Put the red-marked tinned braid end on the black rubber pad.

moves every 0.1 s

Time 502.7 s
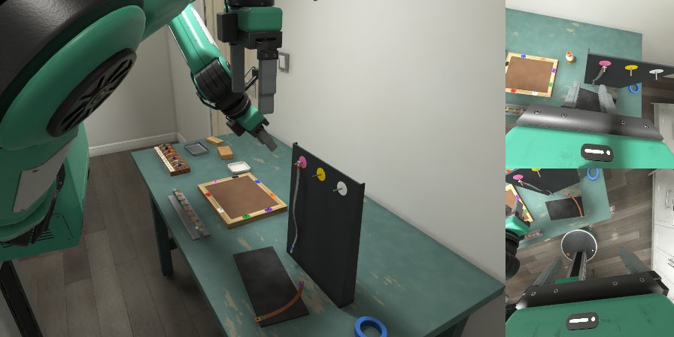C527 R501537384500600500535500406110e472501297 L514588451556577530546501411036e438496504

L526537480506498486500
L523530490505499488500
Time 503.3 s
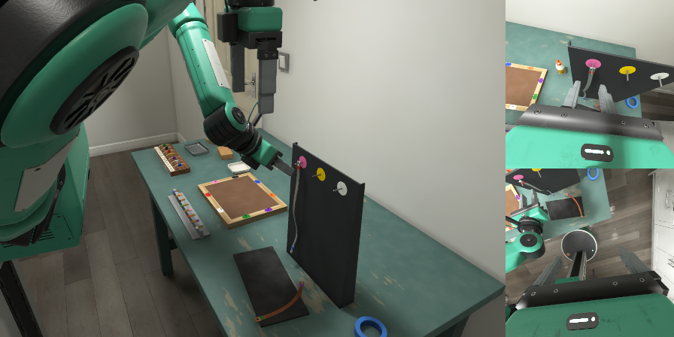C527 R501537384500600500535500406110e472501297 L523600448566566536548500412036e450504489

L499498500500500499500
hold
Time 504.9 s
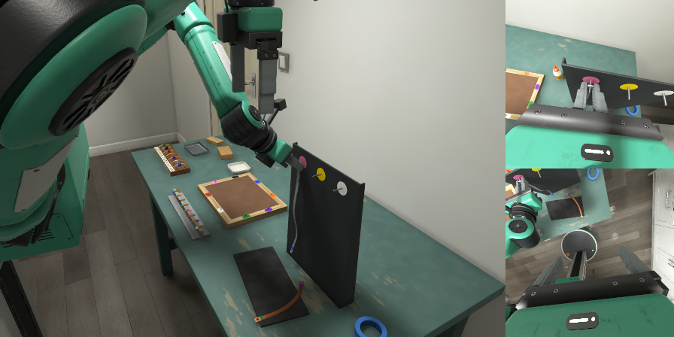C527 R501537384500600500535500406110e472501297 L532601453566566535548499412012e452507492

hold
hold
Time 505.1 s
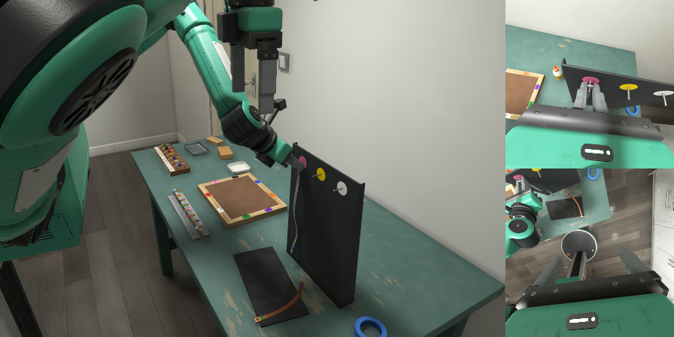C527 R501537384500600500535500406110e472501297 L532601453566566536548499412012e452507492

hold
hold
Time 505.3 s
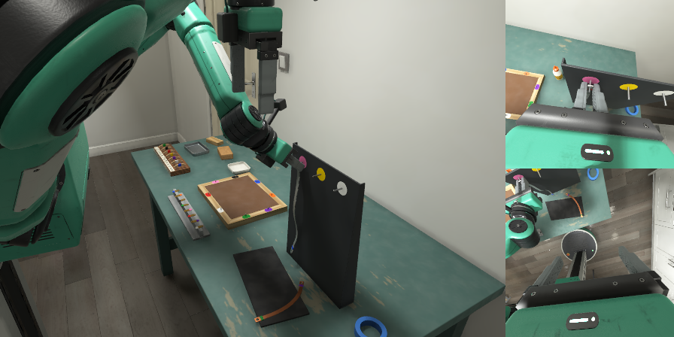C527 R501537384500600500535500406110e472501297 L532601453566566536548499412012e452507492

hold
L498499500
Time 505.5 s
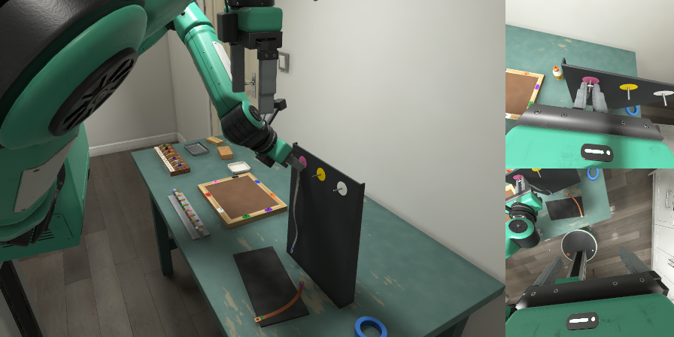C527 R501537384500600500535500406110e472501297 L532601453566566536548499412012e452507492

L497499500
hold
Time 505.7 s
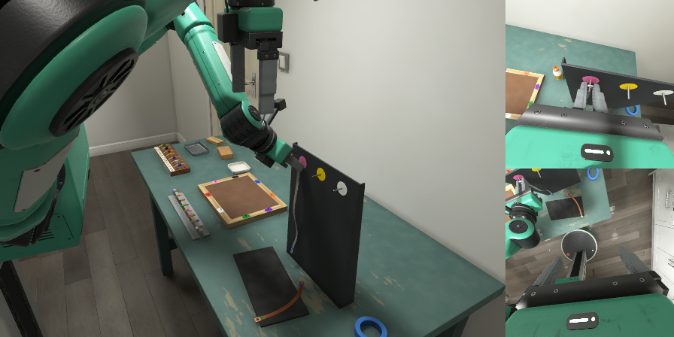C527 R501537384500600500535500406110e472501297 L532601452566566536548499412012e452507492

hold
hold
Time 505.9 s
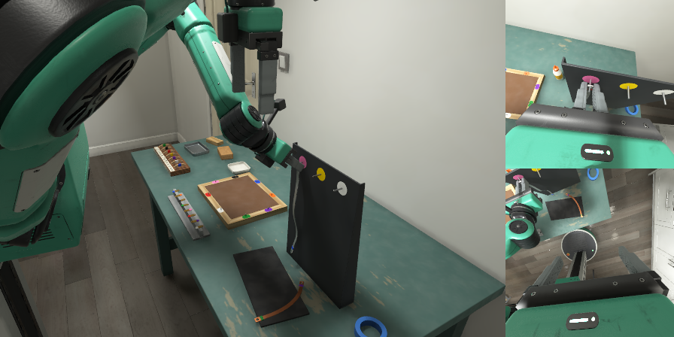C527 R501537384500600500535500406110e472501297 L532601452566566535548499412012e452507492

hold
hold
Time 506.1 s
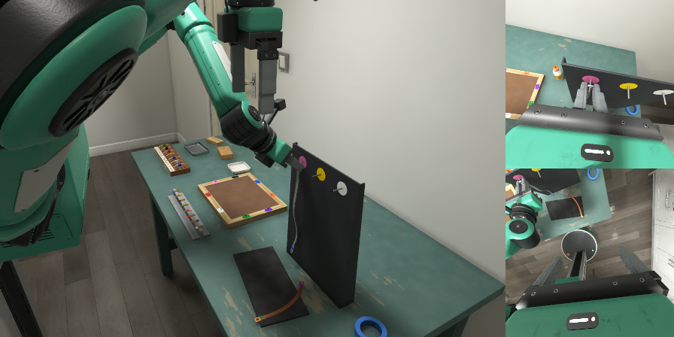C527 R501537384500600500535500406110e472501297 L532601452566566535548499412012e452507492

hold
L493499498
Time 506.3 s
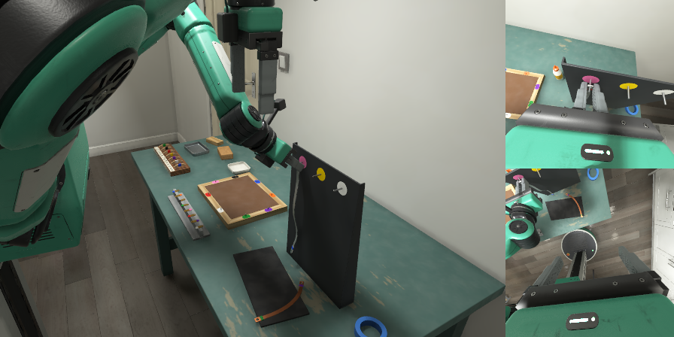C527 R501537384500600500535500406110e472501297 L532601452566566535548499412012e452507492

L486498495e498495494
L475498492500501500500
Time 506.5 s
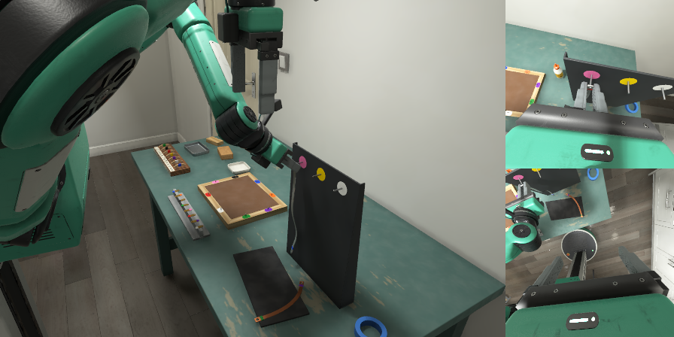C527 R501537384500600500535500406110e472501297 L528601451566566535548499412012e451506491

L466498494500503501500
L462499505499509503500
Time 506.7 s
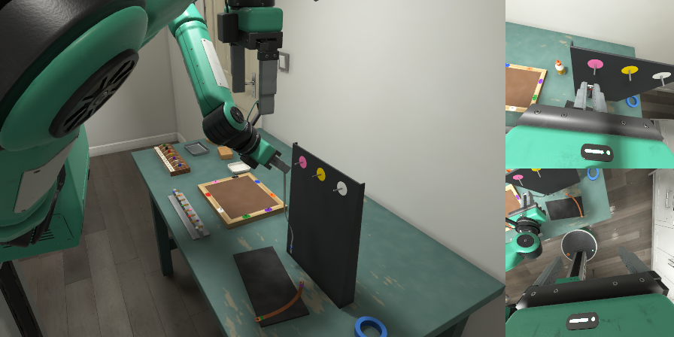C527 R501537384500600500535500406110e472501297 L521601449567567533544500410012e449503491

L462500517498515506500
L466500527498518508500
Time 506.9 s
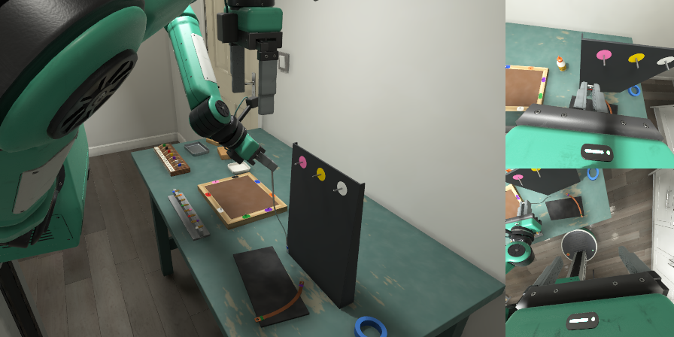C527 R501537384500600500535500406110e472501297 L515601452567569526536500407012e445501499

L469501531499518509500e470499556
L471501530501518509500e471511563
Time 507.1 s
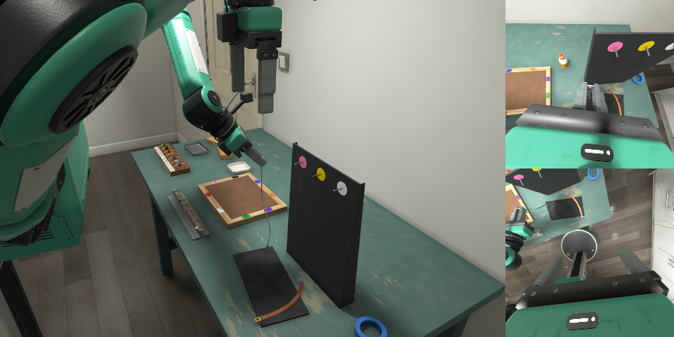C527 R501537385500600500535500406110e472501297 L507601460565575515520502402012e438500511

L472501529502518510500e469521566
L473501530502518510500e466526563
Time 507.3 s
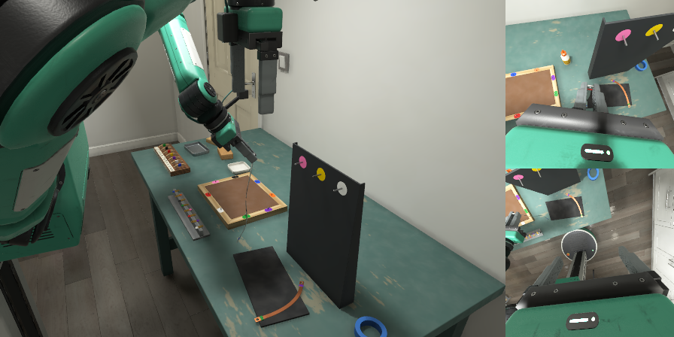C527 R501537384500600500535500406110e472501297 L501601466561579508507504400012e431504524

L472502530503517509500e464527557
L472504529504517509500e466524546
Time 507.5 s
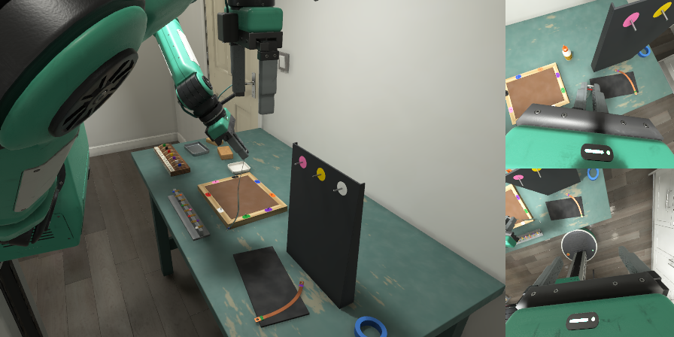C527 R501537384500600500535500406110e472502297 L495602472557582502494506400012e423509537

L473509525505517510500e472524536
L481521512506517510500e492524521
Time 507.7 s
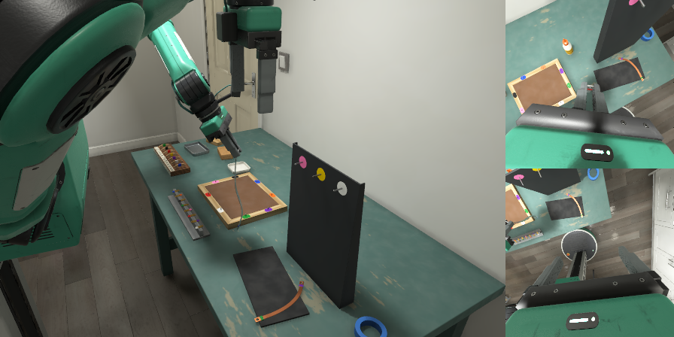C527 R500537384500600500535500406110e472501297 L491604476552585499485508402012e417514545

L491532497507517510500e516519501
L504539481508516511500
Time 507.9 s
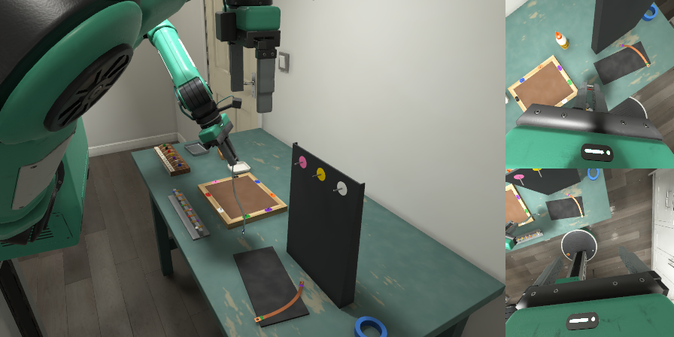C527 R500537385500600500535500406110e472501297 L489612475544590497469512406012e419518546

L513540470508515511500
L516541464507514511500
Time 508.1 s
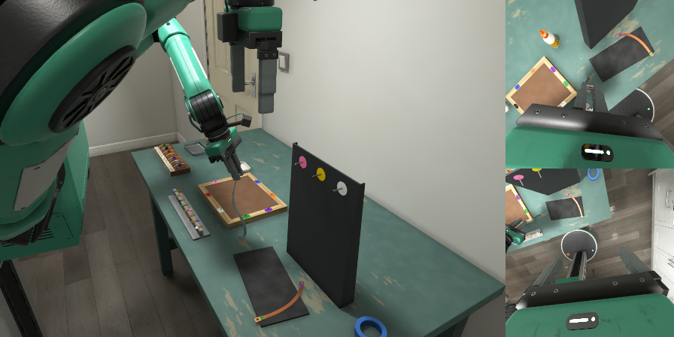C527 R501537384500600500535500406110e472501297 L493621468535593498458514410012e430520539

L515541464507514510500
L514540466507514510500e549521455
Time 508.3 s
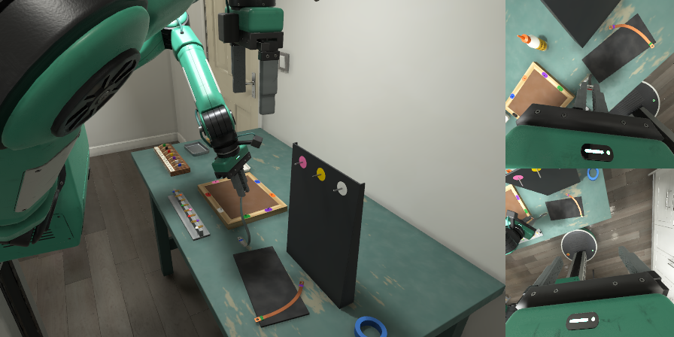C527 R501537384500600500535500406110e472501297 L496630461528596500448515416012e441525531

L515540466508514509500
L516540465508513509500
